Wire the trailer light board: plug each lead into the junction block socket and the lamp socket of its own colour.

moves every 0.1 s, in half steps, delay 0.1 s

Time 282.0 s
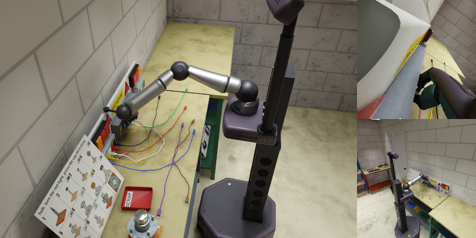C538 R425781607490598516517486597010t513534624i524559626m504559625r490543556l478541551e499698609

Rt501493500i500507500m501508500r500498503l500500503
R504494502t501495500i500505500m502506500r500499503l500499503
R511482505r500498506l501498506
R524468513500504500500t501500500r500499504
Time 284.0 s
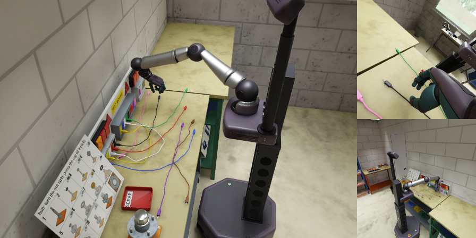C538 R463770671495599510600505507023t515528624i524565625m506566625r490541566l479539560e522692649

hold
hold
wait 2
B500496500
B502483500
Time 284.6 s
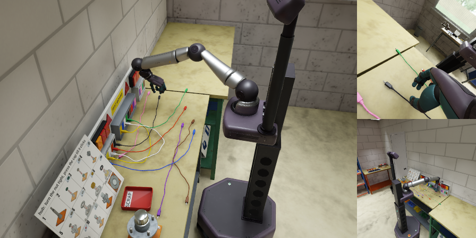C538 R464771672495599510600505507023t515528624i524565625m506566625r490541566l479539560e522693650

B504467500
B505456500
B504457500
B503468500
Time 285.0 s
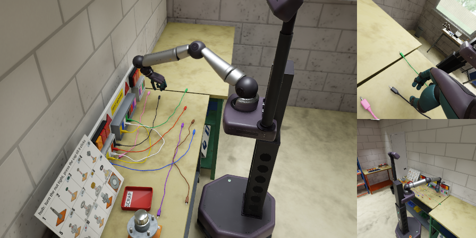C538 R465771683495599510600505507023t515528624i524565625m506566625r490541566l479539560e523693660

B502486500
hold
hold
hold
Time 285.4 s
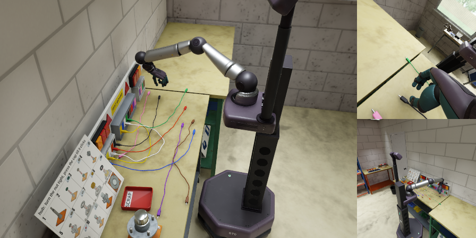C538 R466771691495599510600505507023t515528624i524565625m506566625r490541566l479539560e524693668

hold
hold
hold
hold
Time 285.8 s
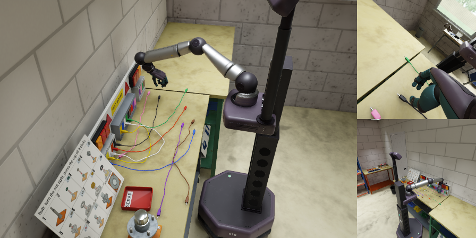C538 R466771691495599510600505507023t515528624i524565625m506566625r490541566l479539560e524693668

R502500499
R502512499
R503526501
R503546501
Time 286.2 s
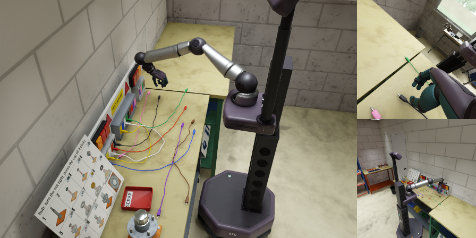C538 R466771691495599510600505507023t515528624i524565625m506566625r490541566l479539560e524693668

R503558501
R503556501
R502542499
R502522499
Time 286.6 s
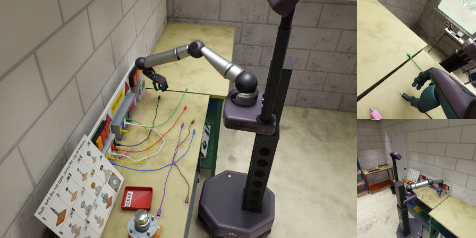C538 R466780691495599510600504507023t515528624i524565625m506566625r490541566l479539560e523698669

hold
hold
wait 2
R502506499500502500500
R499516498500504500500
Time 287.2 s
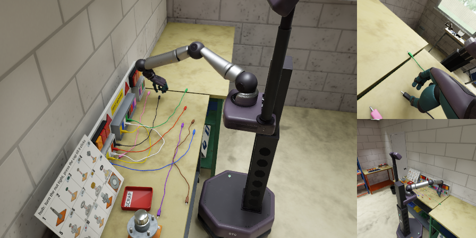C538 R466782691495599510600505507023t515528624i524565625m506566625r490541566l479539560e523699669

R496530498500506500500
R493540497500508500500
R495544496
R496542498
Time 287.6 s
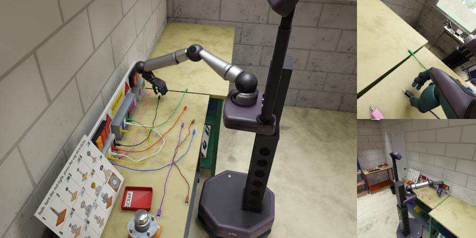C538 R465787691495599510600504503023t515528624i524565625m506566625r490541566l479539560e521703668

R500532500
R502520499
R502512499
R502506499t500505500i500495500m500496500
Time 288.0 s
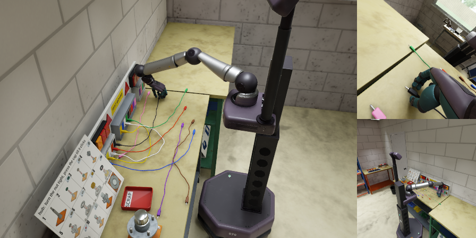C538 R465793691496599510600504502023t515528624i524565625m506566625r490541566l479539560e519708667

R502504499t500509500
Rt500503500i500495500m500496500
Rt500503500i500495500m500496500
Rt500498500i500499500m500496500
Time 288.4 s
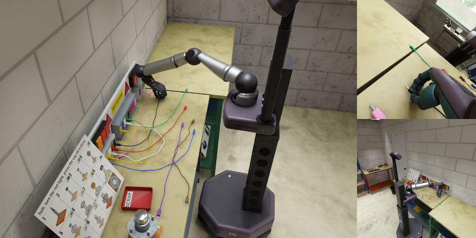C538 R465793691496599510600504502013t515533624i524561625m506561625r490541566l479539560e519708667

Rt501499500i500499500m500501500
Rt502516494i498492497m500495497r500500499l500500499
Rt504531487i497484494m499488494r500500497l500500497
Rt505537481i496480491m499483491
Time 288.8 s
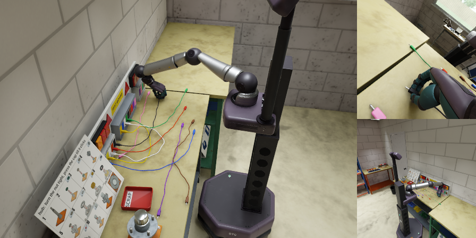C538 R465794691495599510600504502008t515536623i524558625m506559624r490541564l479539558e519708667

Rm499483491r500500497l501500497
Rt505534482i497479491m500483491r500500497
Rt505532484i498480491m501484492l501501498
R503500501t504531485i495483492m500485492r500500497l500500498
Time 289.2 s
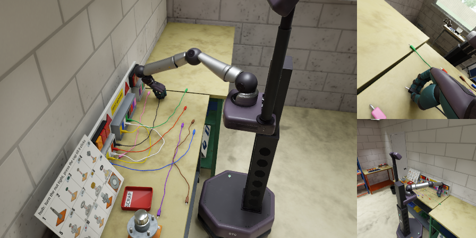C538 R465793690495599510600504502006t514536623i528555624m509559624r490541561l479540555e519708667

Rt505528487i493489495m496487494l500500498
Rt505523490i496490496m497489495r500501497l500500498
Rt505521492i498490496l500501498
Rt505519492i498490496m499490495
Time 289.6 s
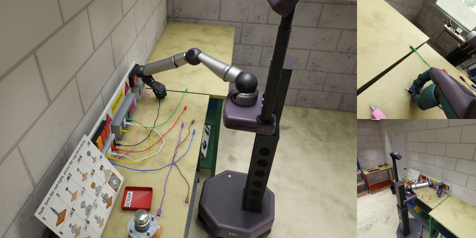C538 R465793691495599510600504502007t514536623i523558625m506559624r490541558l479540553e519708667

Rt504519493m500490496r499501499l500501499
Rl500501499
Rt504522491i498488495m499489495r500501499
R502492499t504523491r500501499
